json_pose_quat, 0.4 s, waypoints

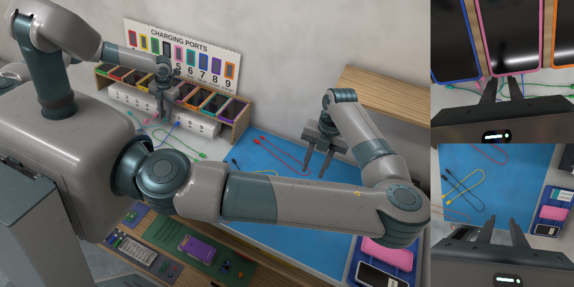R 500 -483 1096, 0 0 -100, 2 -100 0, 40. L 674 194 892, 0 0 -100, 0 -100 0, 27. Base. Camera -280 -501 1839, 66 31 -68, 47 -88 6
{"right": {"position": [0.500, -0.483, 1.096], "rotation": [0.000, 1.000, 0.011, -0.002], "gripper": 0.040}, "left": {"position": [0.674, 0.194, 0.892], "rotation": [0.000, -1.000, 0.002, -0.002], "gripper": 0.027}, "base": [0.000, 0.000, 0.000]}

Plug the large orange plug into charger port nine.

{"right": {"position": [0.477, -0.382, 1.065], "rotation": [0.002, 0.985, 0.170, -0.001]}, "left": {"position": [0.627, 0.230, 0.975], "rotation": [0.000, -1.000, 0.002, 0.003], "gripper": 0.028}}
